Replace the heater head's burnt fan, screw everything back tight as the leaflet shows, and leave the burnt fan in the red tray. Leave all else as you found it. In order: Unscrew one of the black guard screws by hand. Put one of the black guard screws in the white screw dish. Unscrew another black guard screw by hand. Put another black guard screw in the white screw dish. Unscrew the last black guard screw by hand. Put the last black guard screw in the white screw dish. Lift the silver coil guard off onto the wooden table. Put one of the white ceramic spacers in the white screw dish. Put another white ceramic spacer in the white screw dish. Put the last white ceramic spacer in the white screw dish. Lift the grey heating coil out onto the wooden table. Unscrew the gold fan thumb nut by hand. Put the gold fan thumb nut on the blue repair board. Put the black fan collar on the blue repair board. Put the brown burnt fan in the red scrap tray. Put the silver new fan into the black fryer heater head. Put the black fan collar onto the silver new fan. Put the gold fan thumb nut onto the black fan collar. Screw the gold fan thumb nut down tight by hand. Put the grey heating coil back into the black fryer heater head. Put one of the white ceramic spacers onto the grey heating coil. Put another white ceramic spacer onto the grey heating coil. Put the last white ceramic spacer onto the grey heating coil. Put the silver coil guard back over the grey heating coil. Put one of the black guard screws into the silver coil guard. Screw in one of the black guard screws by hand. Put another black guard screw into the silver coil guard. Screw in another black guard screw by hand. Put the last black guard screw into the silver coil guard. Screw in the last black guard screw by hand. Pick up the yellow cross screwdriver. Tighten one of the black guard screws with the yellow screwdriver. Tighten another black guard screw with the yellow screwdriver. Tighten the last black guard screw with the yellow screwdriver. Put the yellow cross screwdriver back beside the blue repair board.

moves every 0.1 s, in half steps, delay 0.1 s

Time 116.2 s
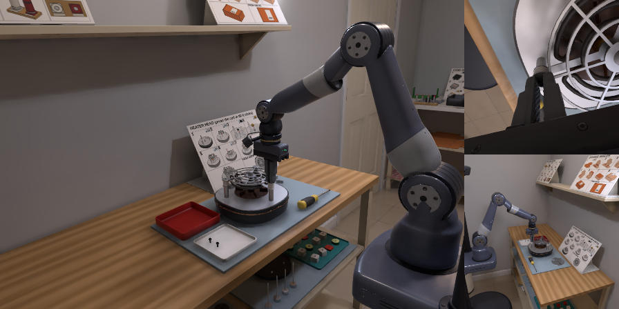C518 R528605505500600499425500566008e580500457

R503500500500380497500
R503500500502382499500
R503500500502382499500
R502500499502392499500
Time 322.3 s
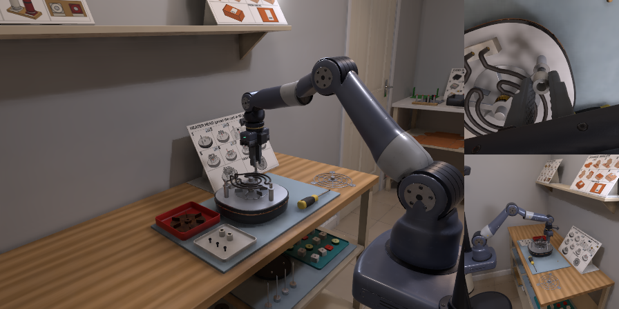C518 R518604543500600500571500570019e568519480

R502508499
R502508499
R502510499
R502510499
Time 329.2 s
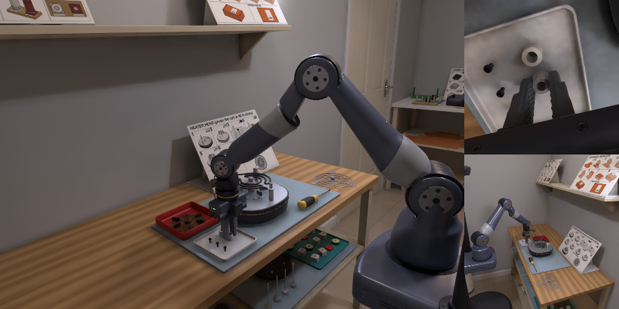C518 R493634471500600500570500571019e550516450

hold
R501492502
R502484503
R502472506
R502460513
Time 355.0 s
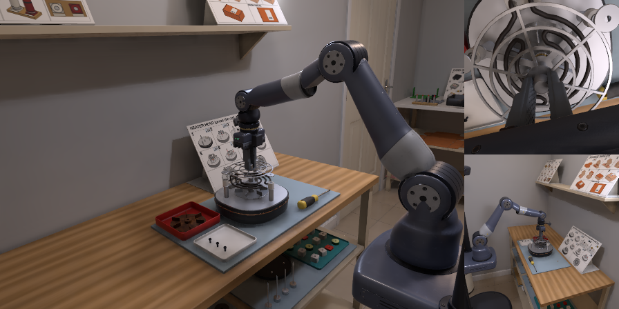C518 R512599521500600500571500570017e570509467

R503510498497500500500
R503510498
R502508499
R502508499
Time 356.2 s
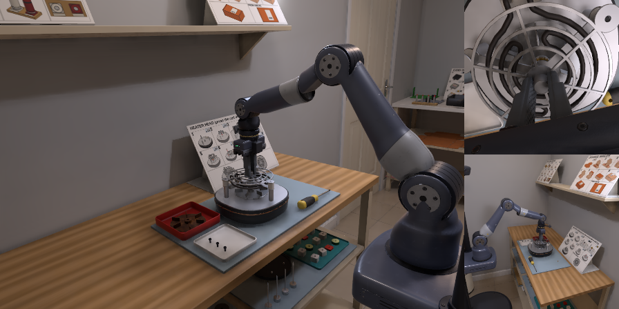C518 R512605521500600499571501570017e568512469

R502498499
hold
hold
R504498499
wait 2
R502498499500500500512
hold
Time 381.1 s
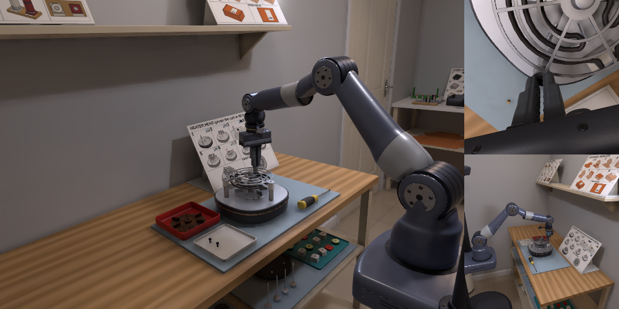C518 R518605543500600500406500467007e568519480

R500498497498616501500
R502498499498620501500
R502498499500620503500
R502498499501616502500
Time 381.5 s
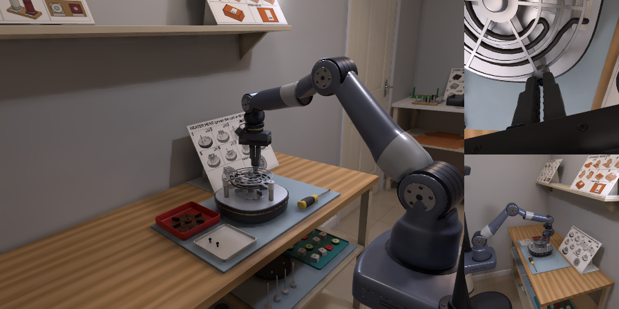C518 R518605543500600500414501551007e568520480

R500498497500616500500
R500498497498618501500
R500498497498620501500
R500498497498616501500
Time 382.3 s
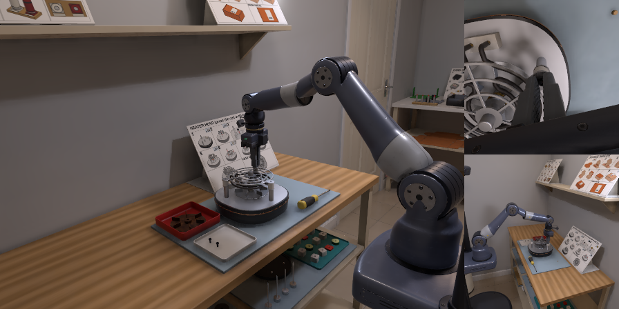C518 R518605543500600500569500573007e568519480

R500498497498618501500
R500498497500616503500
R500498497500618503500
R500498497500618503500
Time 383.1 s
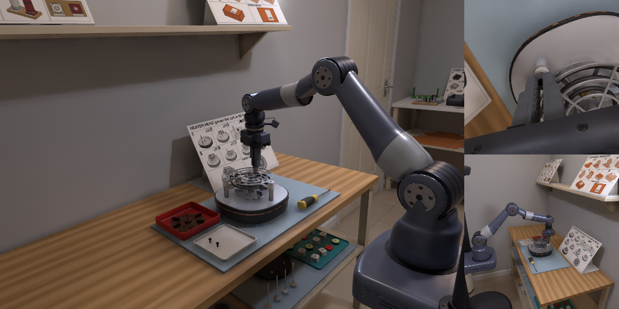C518 R518605543500600500556500417007e568519480

R500498497498618501500
R500498497500618503500
R500496497501614502500
R500496497500578500500
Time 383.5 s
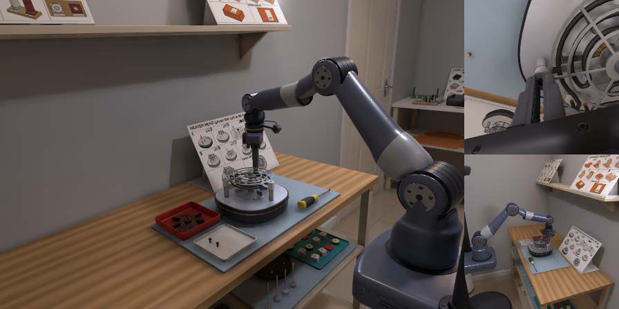C518 R518605543500600500470500405007e568519480

hold
R500496497500506500500
hold
hold
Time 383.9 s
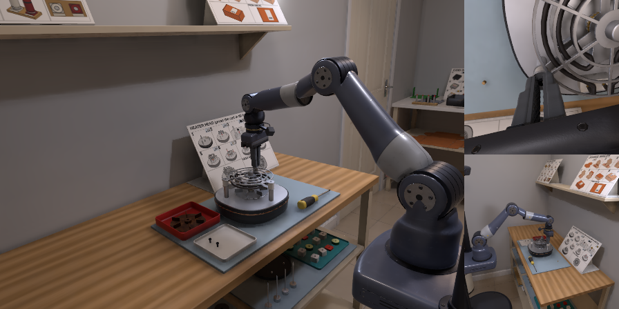C518 R518605543501600500439501421007e568519480

R500496497498498501510
R500496497498498501508
hold
hold
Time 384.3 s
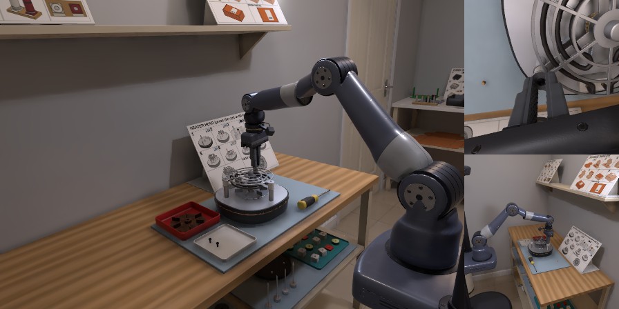C518 R518605543500600500439500421015e568519480

R503500500501496502500
R503500500500460500500
R502498499502412499500
R502498499502388499500
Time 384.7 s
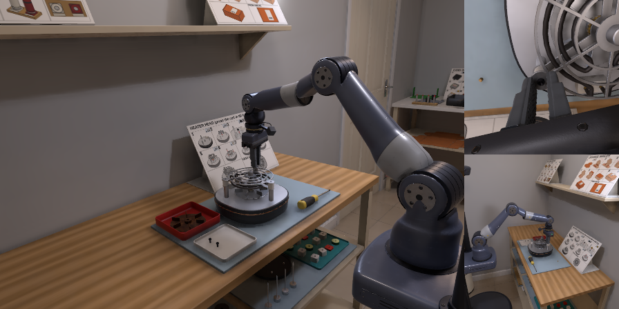C518 R518605543500600500450500414015e568520480

R502498499500382500500
R502498499500382500500
R502498499500382500500
R502498499502384499500
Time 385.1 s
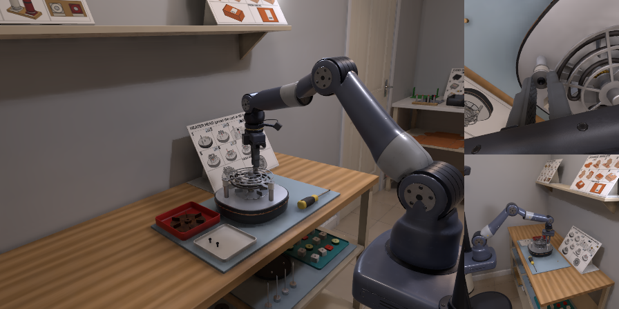C518 R518605543500600500534500406015e568519480

R502498499502384499500
R503498498500382500500
R503498498500382500500
R502498499502382499500
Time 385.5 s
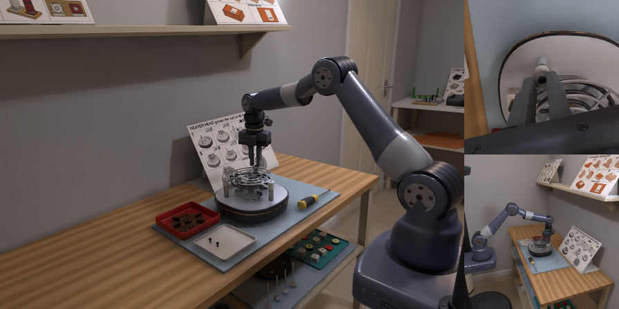C518 R517605543500600500595500468015e568519480

R502498499502384499500
R502498499500382497500
R502498499499382498500
R502500499500382500500
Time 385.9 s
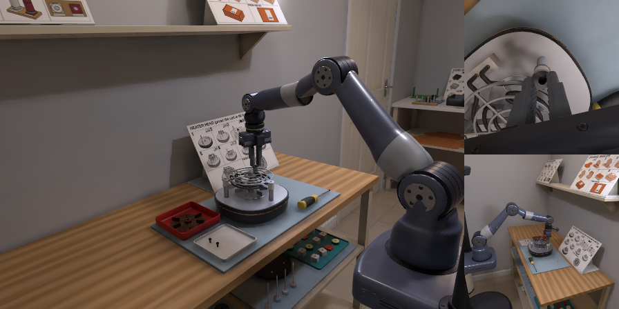C518 R518605543500600500585500553015e568519480

R503498500500382500500
R502498499502382499500
R502498499502382499500
R503498498502382499500
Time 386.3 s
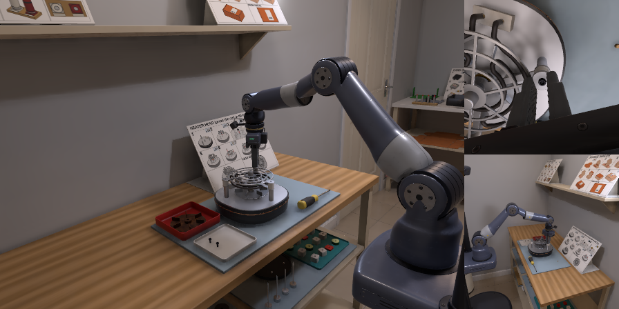C518 R517605543500600500511500599015e568520480

R503498498500382500500
R502498499500382500500
R502498499502382499500
R502498499502382499500
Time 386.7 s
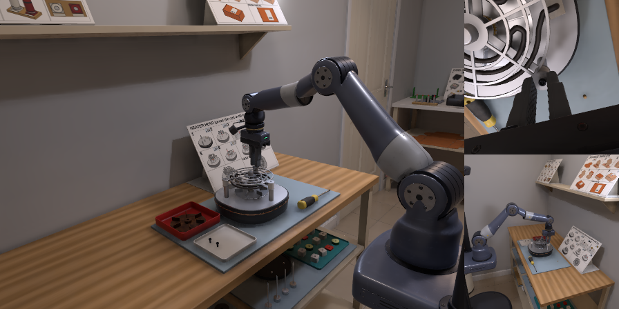C518 R518605543500600500429500571015e568519480

R502498499502382499500
R502498499500382500500
R502498499500386500485
R503498500502422499500
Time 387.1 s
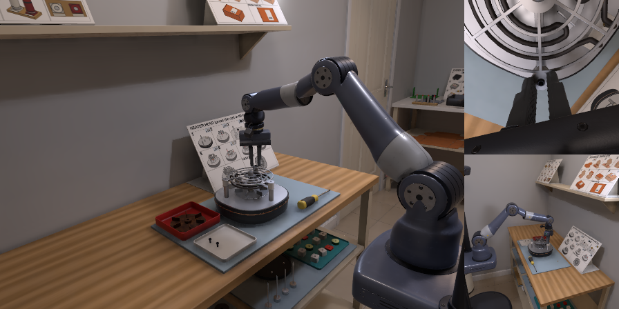C518 R517605543500600500401500489015e568519480

R503500498500468500500
R500498497500494500500
R500498497500504500500
R500498497500540500500
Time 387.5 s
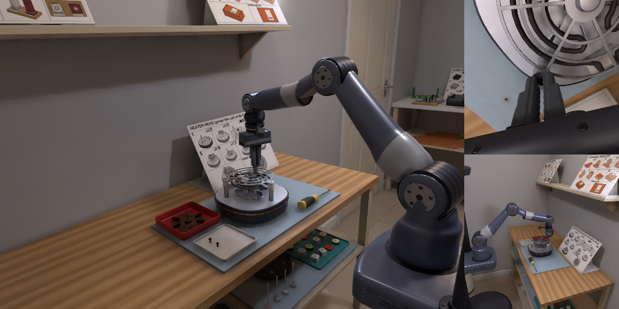C518 R518605543500600500411500455008e568519480

R500498497500584503500
R500498497500608503500
R500498497498616501500
R500498497498614501500
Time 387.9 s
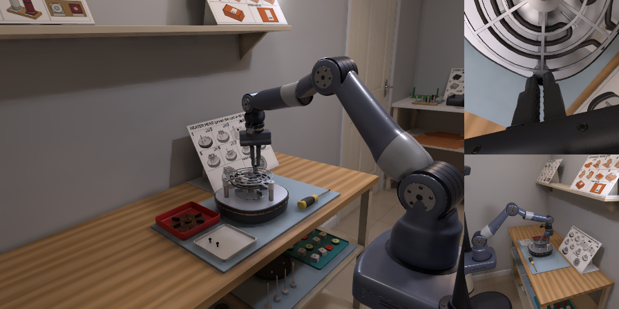C518 R518605543500600500400500506008e568519480

R500498497498612501500
R500498497500612503500
R500498497501614502500
R500498497498614501500
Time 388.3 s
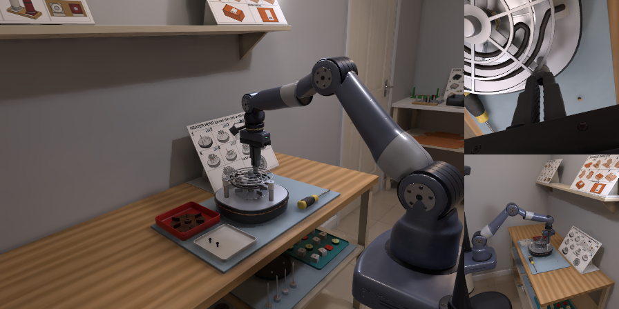C518 R518605543500600500439500579008e568519480

R500498497498614501500
R500498497498614501500
R500498497498612501500
R500498497500614503500
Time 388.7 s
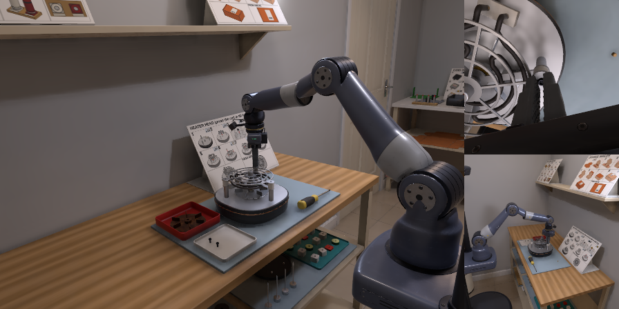C518 R518605543500600500520500598008e568519480

R500498497500614503500
R500498497498614501500
R500498497498608501500
R500498497500574503500
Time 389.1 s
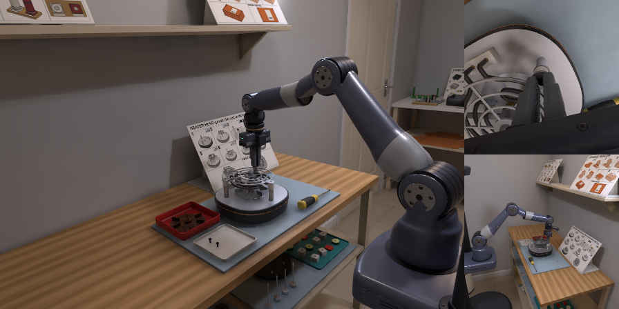C518 R518605543500600500588500547008e568520480

hold
R500498497500506500500
hold
hold
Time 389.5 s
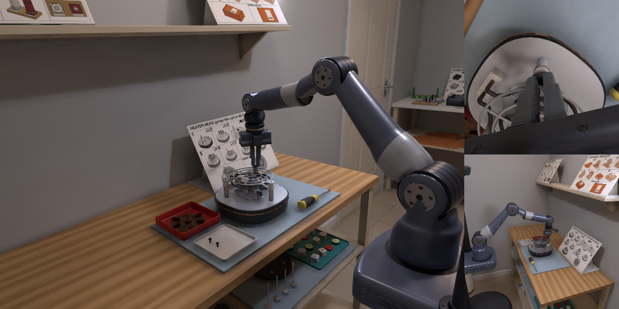C518 R518605543500600500599500516008e568519480

R500498497498498501510
hold
hold
hold
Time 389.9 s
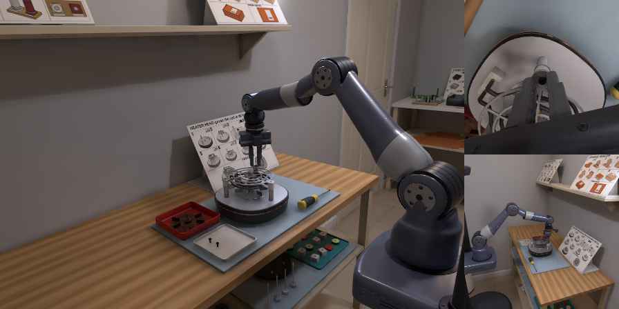C518 R517605543500600500599500516018e568519480

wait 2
R503490498
R502484496
R497476490500498500500
R493472480500496500500
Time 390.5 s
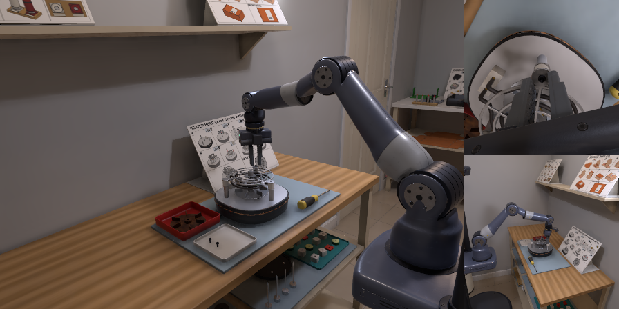C518 R518603543500600500599500516018e569519480

R487472462500492500500
R480478443500488500500
R469486421500484500500
R462494406500482500500
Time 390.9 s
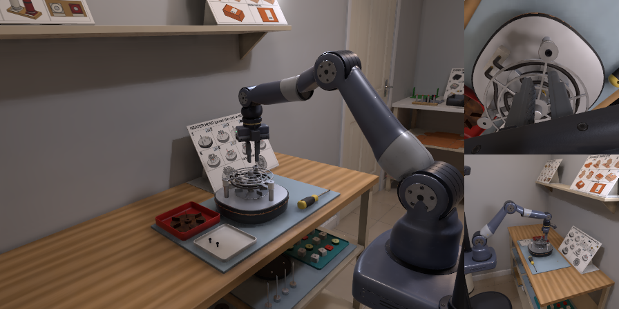C518 R514598535500600500598500522018e569515474

R460500400500480500500
R459504398500478500500
R459508396500478500500
R459510396498480501500
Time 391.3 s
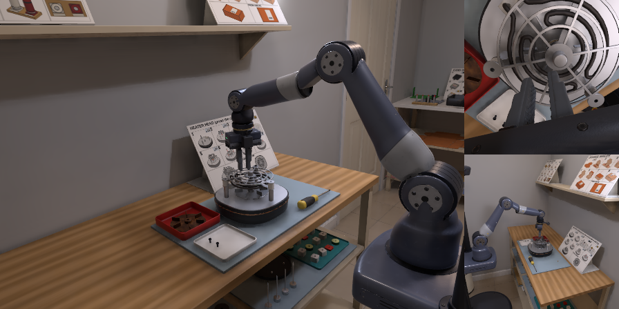C518 R505598513500600500593500537018e567509463

R459518398498480501500
R461528404500478500500
R462538406500478500500
R463546408498478501500
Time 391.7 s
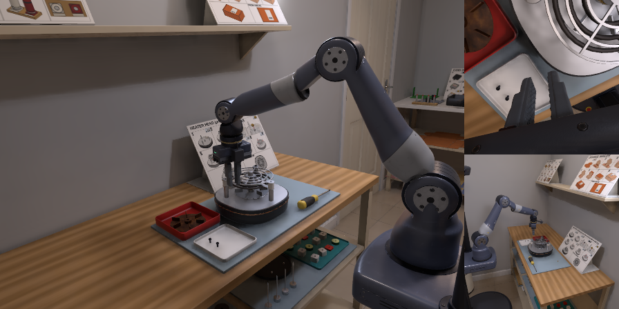C518 R496602491500600500586499551018e563507454

R465554414498480501500
R469558418498480501500
R472552429500482500500
R478540444500486500500
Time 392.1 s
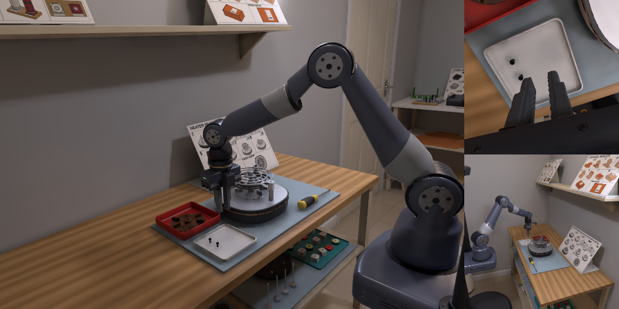C518 R488614472500600500576500564018e556510447

R484528459498490501500
R492518473498492501500
R499508488
hold
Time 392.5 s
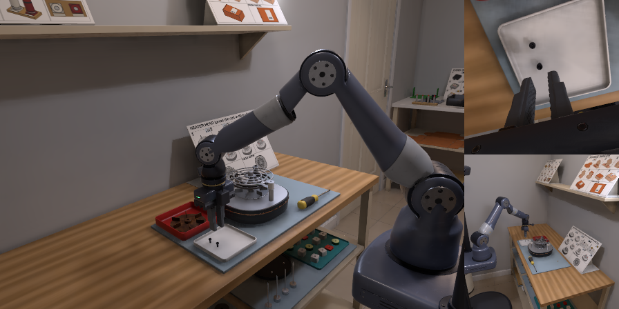C518 R484621462500600500571500571018e551514444

hold
hold
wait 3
R502496503
hold
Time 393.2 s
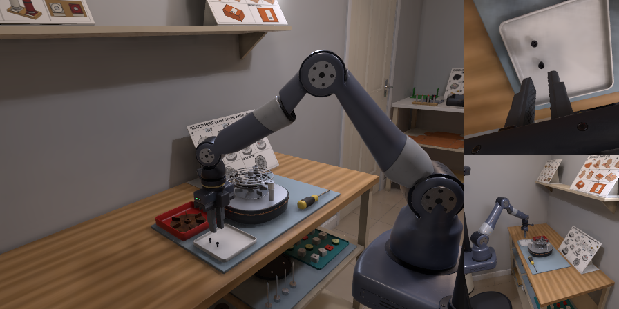C518 R484622462500600500570500571018e551514444

R503498500
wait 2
R503506500
R503514500
R502526499
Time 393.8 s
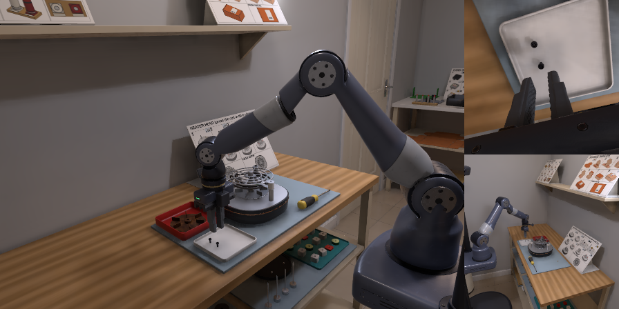C518 R484622462500600500570500571018e551514444

R500536500
R500538500
R503534500
R503526500
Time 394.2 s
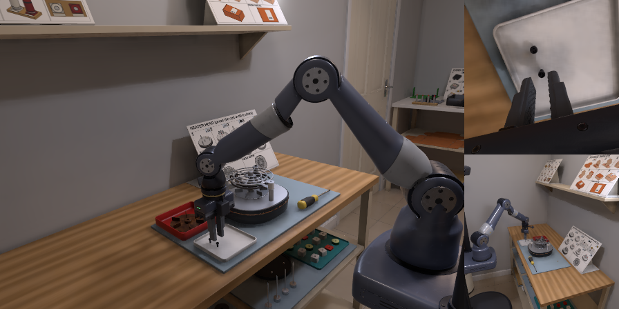C518 R484630462501600500570500571018e548517445

R503516500
hold
R503500500
R503498500500500500482
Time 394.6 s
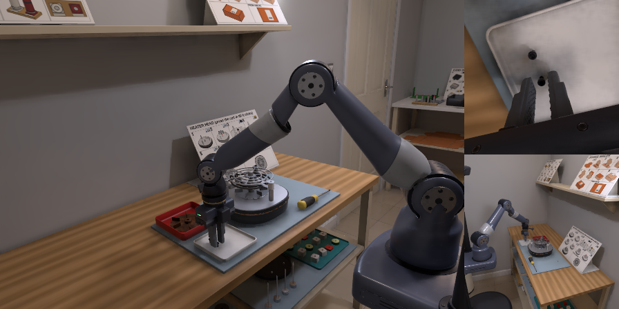C518 R484634462500600500570500571018e546519445

hold
hold
hold
hold
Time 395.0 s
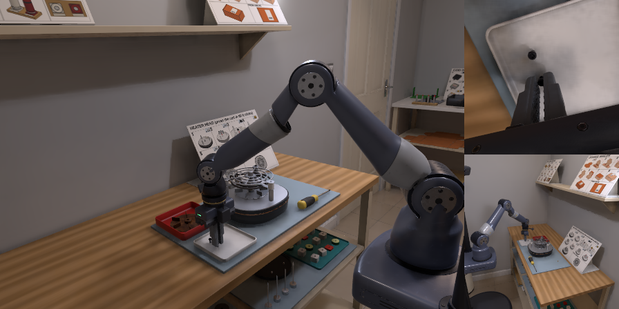C518 R484634462501600500570500571008e546519445

hold
R503492500
R503484500
R502472503501494502500
R503464510501482502500
R506456521500464500500
